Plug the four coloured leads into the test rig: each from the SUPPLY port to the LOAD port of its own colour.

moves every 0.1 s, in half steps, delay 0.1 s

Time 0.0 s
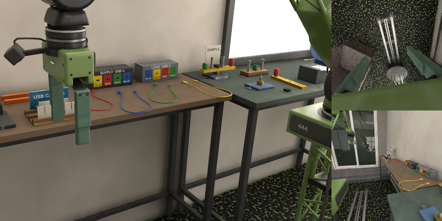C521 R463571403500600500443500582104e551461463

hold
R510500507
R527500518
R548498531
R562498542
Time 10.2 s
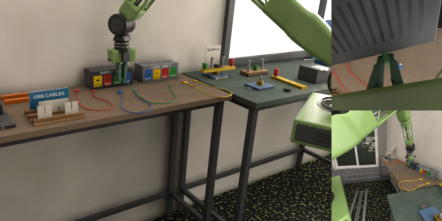C521 R461620639500600500583500556015e536474608

hold
hold
R500500503
R497500506
R496500507
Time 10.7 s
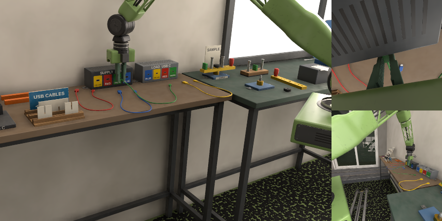C521 R461620639500600500583500556015e536474608

R495500509
R493500510
R490500513
R489500517
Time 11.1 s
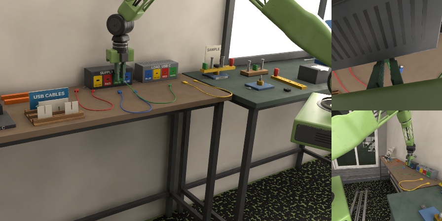C521 R460620641500600499583500556015e535475609

R486500520
hold
hold
R496500504
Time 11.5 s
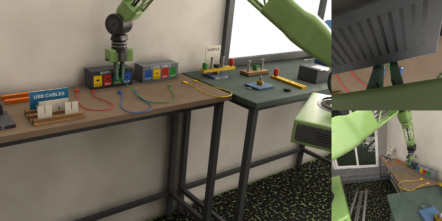C521 R459620642501600499583500555015e535477610

R499500499
R501500499
hold
hold
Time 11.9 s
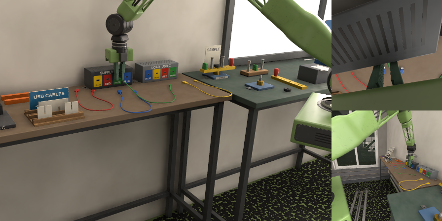C521 R459620642500600500583500556015e535476610

R500500500
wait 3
R500500500500500500510
hold
R501500499
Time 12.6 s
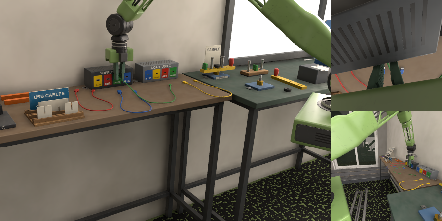C521 R459620642500600500583500555017e535476610

hold
R501492499
R501476499
R512464490500506500496
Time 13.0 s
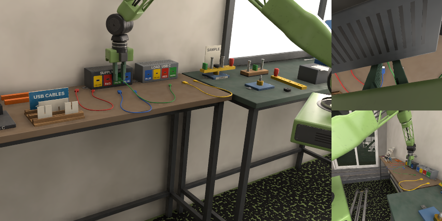C521 R459619642500600500583500555025e535475609

R535464475500518500500
R555474459500528500500
R569488450500532500500
R569500450500532500500
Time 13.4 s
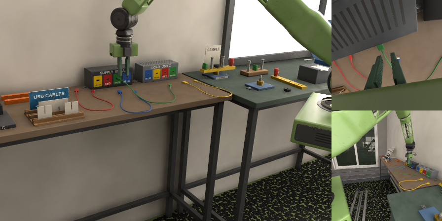C521 R465613637500600500589500545021e541467606

R558508459500524500500
R540510472500516497500
R519506488
R506502497
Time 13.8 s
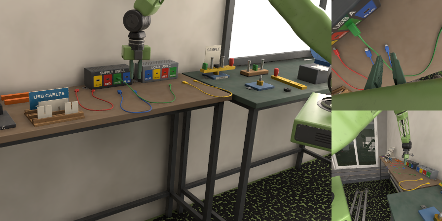C521 R478614628500600500596500529021e546461601

hold
hold
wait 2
R500500503
hold
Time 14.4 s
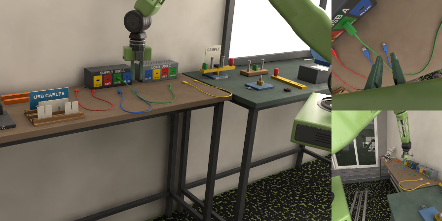C521 R478614628501600500596499528021e546460601

R499500501
hold
hold
R500518500
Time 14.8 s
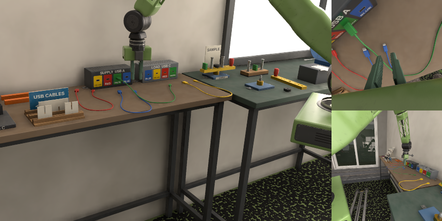C521 R478614628501600500596499528021e546461601

R501534499
R500542500
R501538499
R500536497
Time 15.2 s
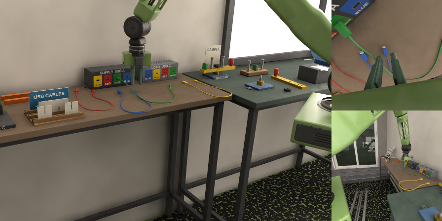C521 R478620628501600500596499528021e543464603

R497532497
R497524497
R496520499
R496516499
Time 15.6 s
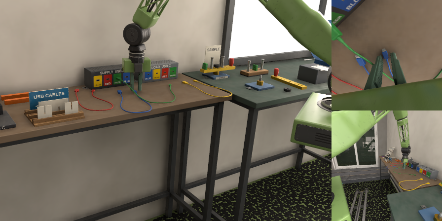C521 R478627628501600500596499528021e539468603

R497512500
R500506500
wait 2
R500502500500500500479
hold
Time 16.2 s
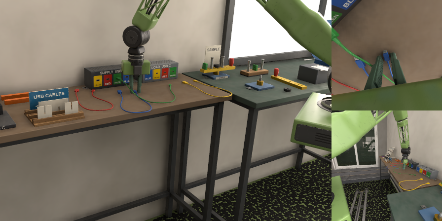C521 R477629627500600500596500528021e538470604

hold
hold
hold
hold
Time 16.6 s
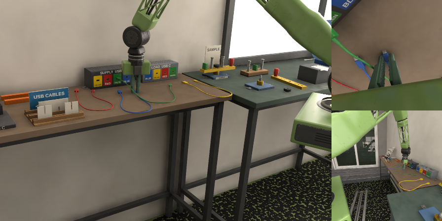C521 R477629627500600500596500528011e538470604

hold
hold
R503478503
R506454508500498500500
R513432521500492500500
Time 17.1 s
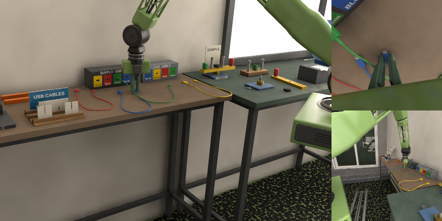C521 R478626628500600500596500528011e539469604

R518430536500484500500
R533444561500476500500
R545468581500472500500
R551490595500474500500
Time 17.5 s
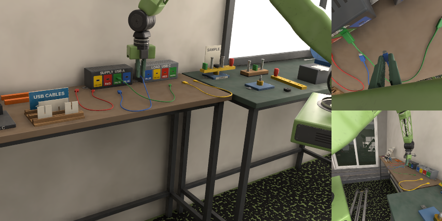C521 R483613638500600500591500541011e548460606

R549500593500476500500
R539514584500482500500
R527528570501488499500
R513536548501494499500
